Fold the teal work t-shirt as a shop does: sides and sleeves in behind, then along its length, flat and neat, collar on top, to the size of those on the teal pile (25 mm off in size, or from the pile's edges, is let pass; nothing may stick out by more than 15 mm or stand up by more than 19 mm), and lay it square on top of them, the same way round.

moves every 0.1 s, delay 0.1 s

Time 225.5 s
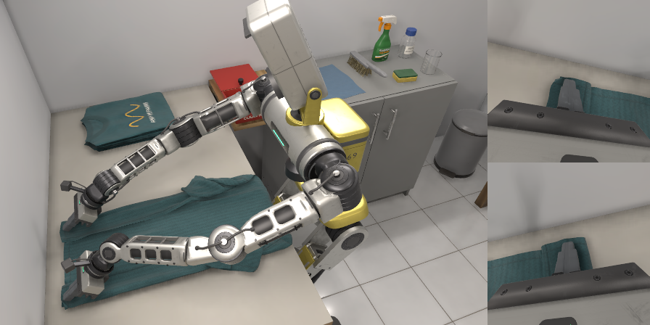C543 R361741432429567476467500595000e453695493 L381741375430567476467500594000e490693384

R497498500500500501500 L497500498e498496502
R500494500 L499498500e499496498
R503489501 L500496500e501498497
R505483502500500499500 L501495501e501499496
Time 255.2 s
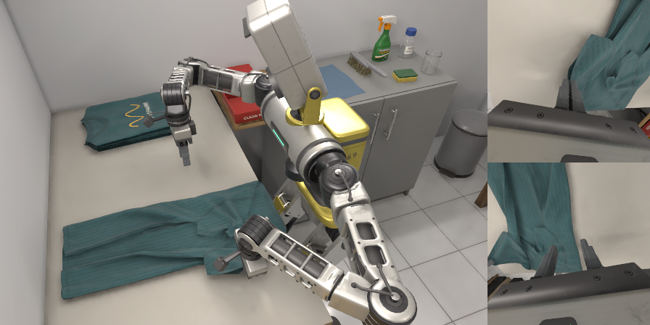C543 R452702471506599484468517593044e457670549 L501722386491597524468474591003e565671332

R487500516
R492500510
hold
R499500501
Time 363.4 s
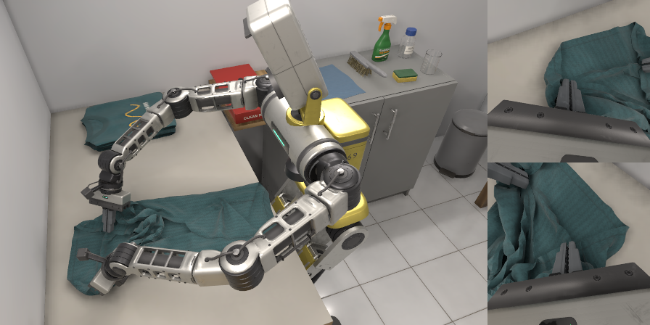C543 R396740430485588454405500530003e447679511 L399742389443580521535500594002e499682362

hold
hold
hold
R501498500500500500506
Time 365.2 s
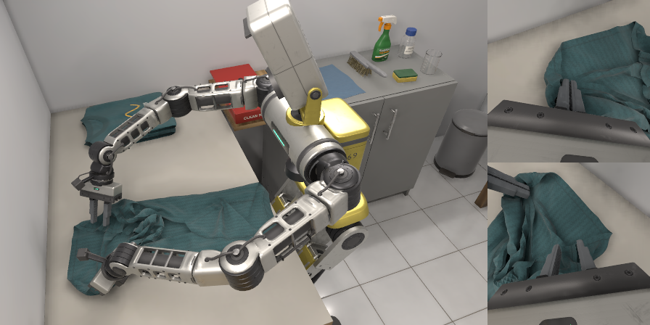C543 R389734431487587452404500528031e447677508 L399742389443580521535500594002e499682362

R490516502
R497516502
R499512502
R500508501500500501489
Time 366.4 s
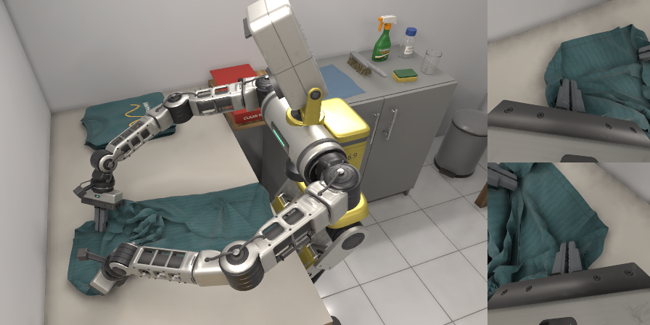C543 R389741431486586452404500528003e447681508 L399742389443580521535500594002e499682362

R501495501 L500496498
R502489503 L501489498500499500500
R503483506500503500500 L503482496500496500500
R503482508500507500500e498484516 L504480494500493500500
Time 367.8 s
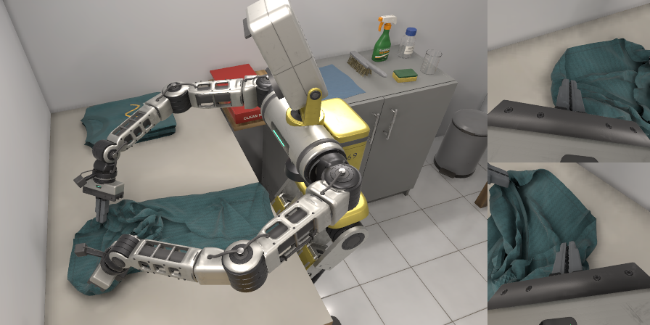C543 R391733434482586453407500536003e446675515 L400734386442580516527500596002e501677359

R496493505498508501500 L501493494501494501500
R495491506498511501500 L501491492501493501500
R493491508497514502500 L502490491500491502500
R493492508496514502500 L502491491500490502500
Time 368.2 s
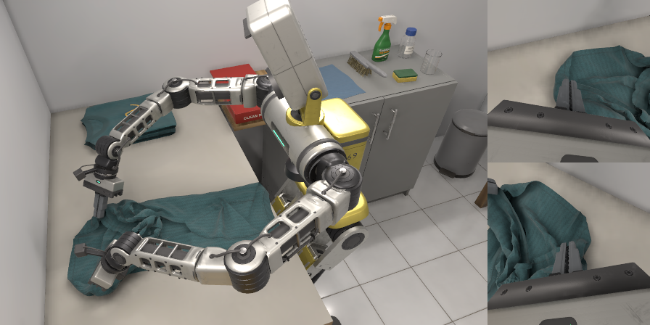C543 R388730437472584453414500551003e447672519 L401730383439578510516500599002e502674356

R492492509496514502500 L501492490500490502500
R492493508497515502500 L501494488500491502500
R491495509497515503500 L501495488500491502500
R491495508497514503500 L501495488500490502500
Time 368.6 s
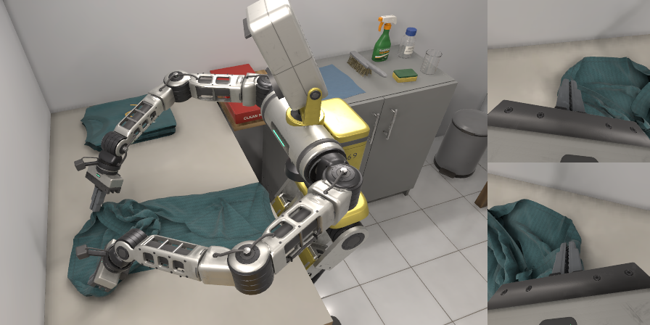C543 R385727441459580457427500568003e447669523 L401727378435576501502500600002e504672354

R491496509497514502500 L501495489500491502500
R492497508498512502500 L501497490500492502500
R493499506499510502500 L500498491500493501500e502495499
R495500503499507502500 L500499494500496501500
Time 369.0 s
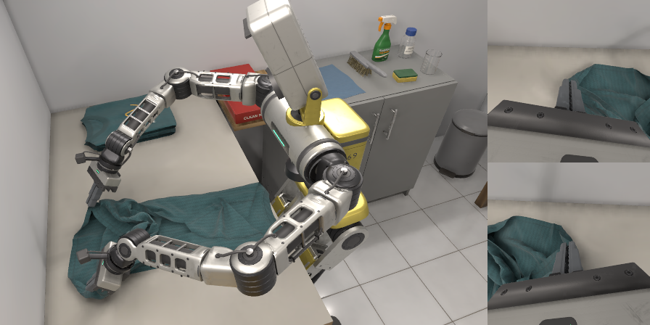C543 R381725444449577463441500581003e447668524 L402725374434575493489500599002e505670353

R497499502499504501500 L500500497500498501500
hold
hold
hold
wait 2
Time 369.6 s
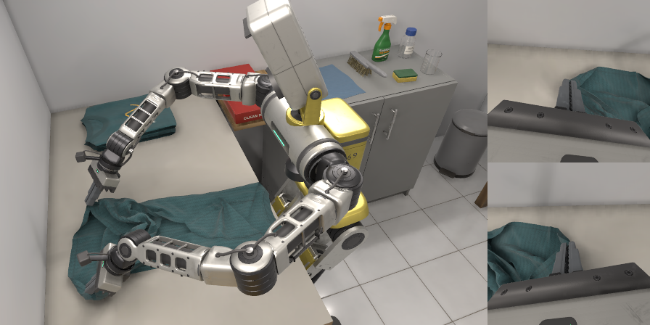C543 R380725445447577464444500583003e447668524 L402725373433574492488500599002e505670353

R499500502500502501500 L500500498500498500500
R497501506500504501500 L499500496500497500500
R495501511499507501500 L498500493499495501500
R493502515499510502500 L497501491499492501500
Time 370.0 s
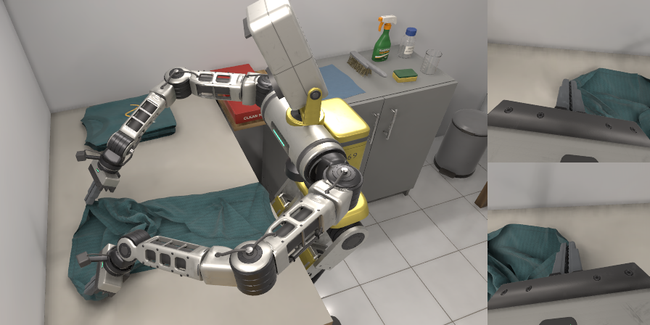C543 R379725447444576467449500586003e448668525 L401725371433574489483500599002e504670354

R492502517499511502500 L497502489500491502500
R492503517499511502500 L497503488500492502500
R493504517499511502500e501500504 L497504488499493502500
R494505516499511502500 L497505490499494502500
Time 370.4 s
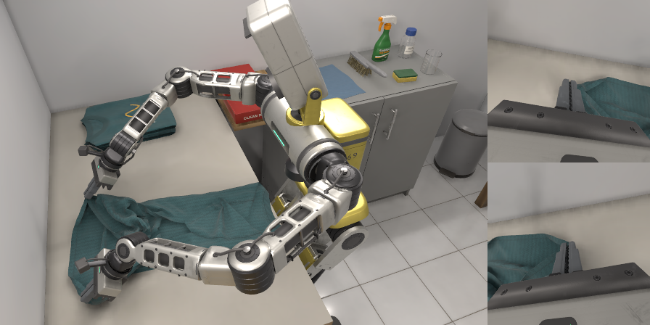C543 R376727455437573476464500593003e448669528 L400727366433572480472500596002e503672355

R495503511499508502500 L498504493499495501500
R497502507500505501500 L498502496
R498501504 L499501498500499501500
hold
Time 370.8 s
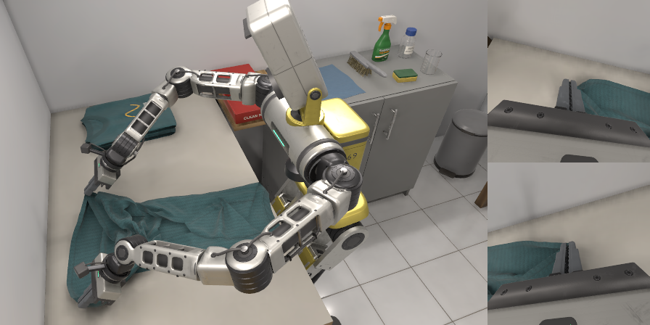C543 R374728459433572481472500596003e448670528 L399728364433571477467500594002e503673356

hold
hold
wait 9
R497500501500501501500 L498500499
R494501502500502501500 L496501497500499500500
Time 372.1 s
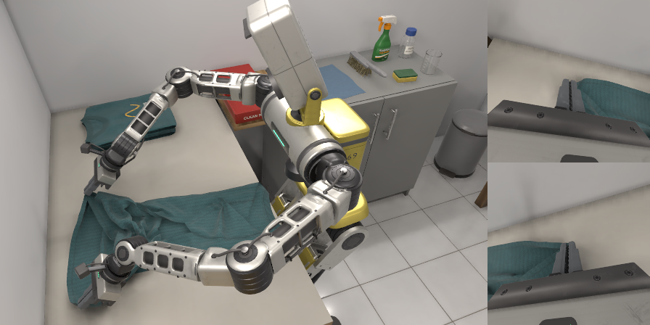C543 R374728459433572481473500596003e448670528 L399728364433570477467500594002e503673356

R490502504500503501500 L493502495499498501500
R486502505499503501500 L491502494499498502500
R484502506499503502500 L490502493499497503500
R485501506500504502500 L490501494499497503500
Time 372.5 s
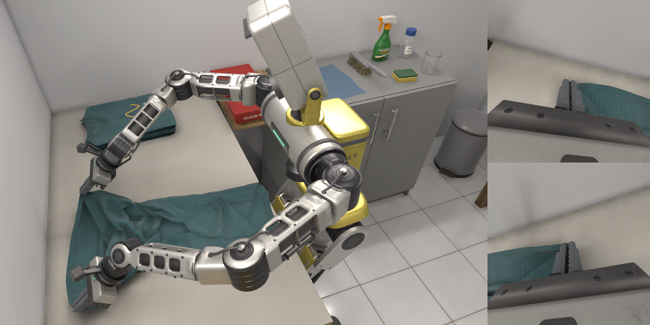C543 R368729461431570483477500597003e448671526 L395729361432568474464500593002e500675358

R488501504500504501500 L492501495
R492501503 L495501496499499501500
hold
hold
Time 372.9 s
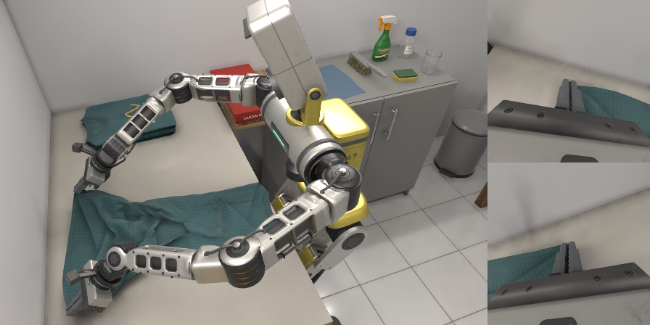C543 R364729462430570486480500598003e447672524 L393729360431567472462501593002e499676360

hold
L500500500
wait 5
R499501501500499501500 L500501499500501500500
R498502502500497501500 L500502498500503501500
R498505504500494501500 L500504496500505501500
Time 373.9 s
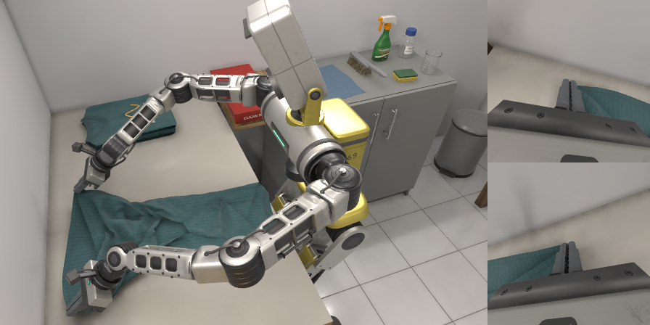C543 R364729462429569485479500598003e447672525 L393729360431567473464500593002e500676360

R498506505499492501500 L500505496500506501500
R497506506499491501500 L500506496500507502500
R497505506500492502500 L500506496500507502500
R498504504500494502500 L501505496499505501500
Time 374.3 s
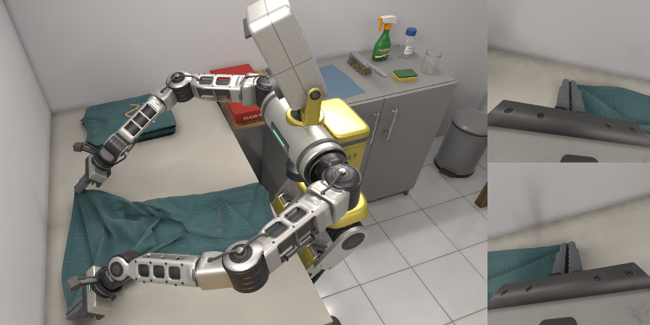C543 R363731465430568476468500595003e449674529 L393732358427565480473500596002e502678357

R499503503499495501500 L501503497499503501500
hold
L500500500500501500500
hold
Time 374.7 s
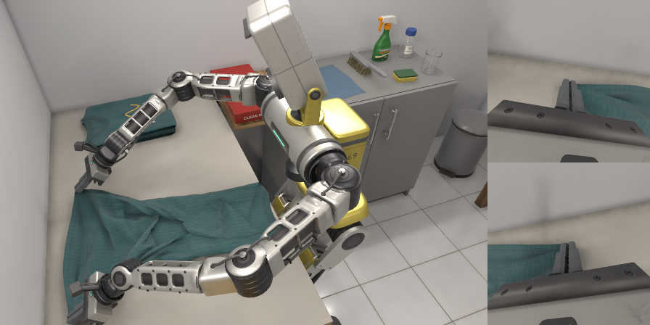C543 R363733466431567472462500593003e449674531 L393733357425564482477500597002e503678356

hold
hold
hold
hold
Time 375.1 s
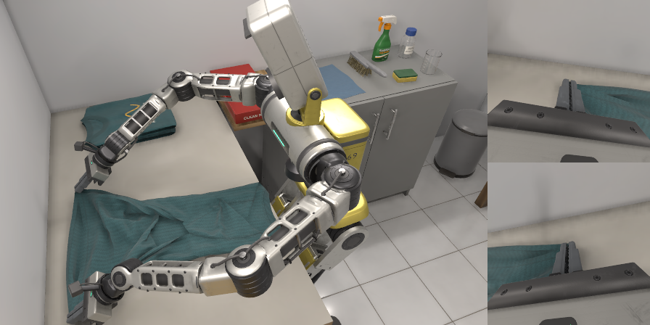C543 R363732466431567472462500593003e449674531 L393733357425564482477500597002e503678356

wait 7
R498505502 L500505498
R497509503 L500509496
R498506501
R499499498 L499499500
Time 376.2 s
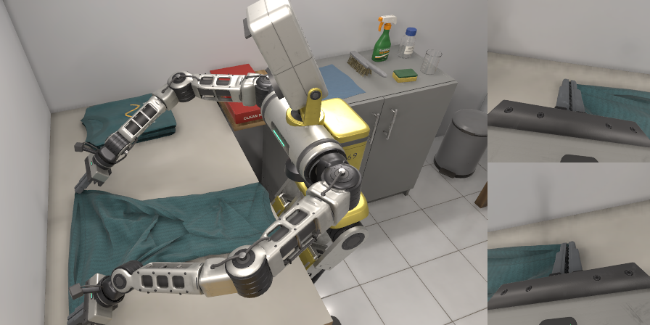C543 R362735467431567472462500593003e449675530 L393735356425564482477500597002e503679357

R500493495 L497494503
R499490492e498491494 L496492504500501500500
R500488487e498491492 L495490506500502501500
R500485484500500501500 L494488508
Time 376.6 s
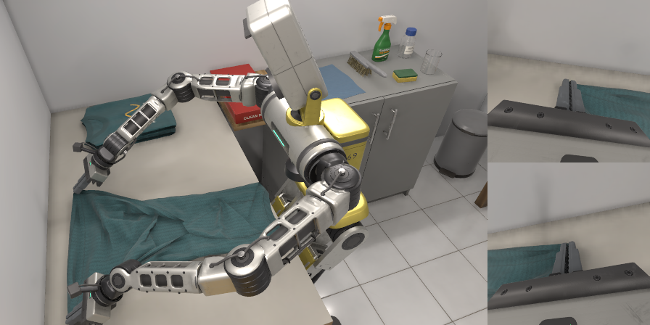C543 R362732464431567472462500593003e448673528 L392733357425564483478500598002e502678357

R501486479 L492487512500502501500
R501487476500500501500 L491486514499502501500
R502489473 L490487515499502501500
R502492472499501501500 L489488516500502501500
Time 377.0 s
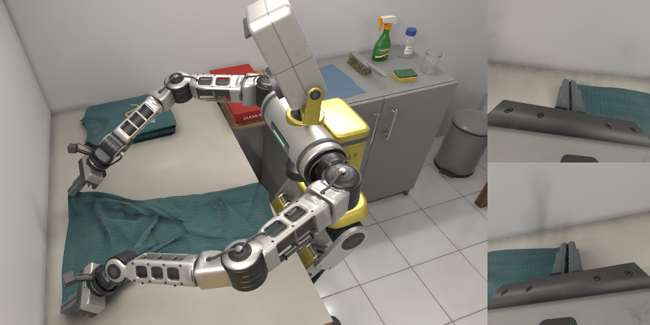C543 R362726454430566472462500593003e447671521 L388727363423563485481500598002e499676360

R503497471 L489491517500502501500e492494511
R503500471500500501500 L490492518500502502500
R504503471500500502500 L490493518
R504506472500501501500 L489494518500501501500
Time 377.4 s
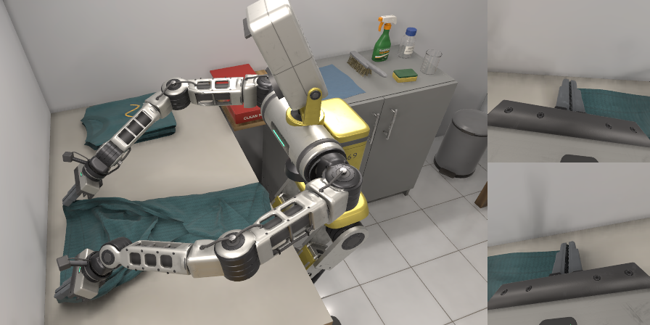C543 R363724441429564472463500593003e446673510 L383723370422561487484500599002e495674365

R504510474 L489496520500502501500
R503513476499502500500 L490498519
R503516480 L491500517500502500500
R503516485500501501500 L492501515
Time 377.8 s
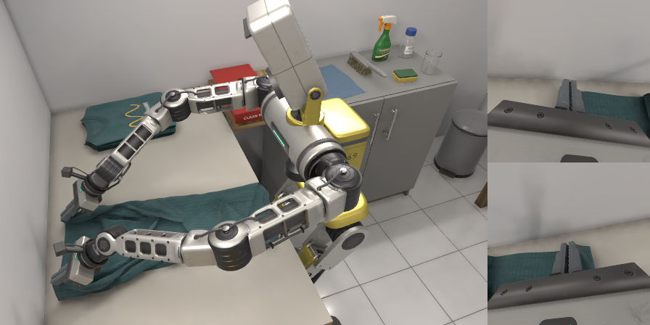C543 R365729430428564473465501594003e447677499 L379721379421560489486500599002e491675372

R502515490501501500500 L494501512
R501512493500502500500 L495501510
R501509496 L497501507500501500500
R500505498 L498500504
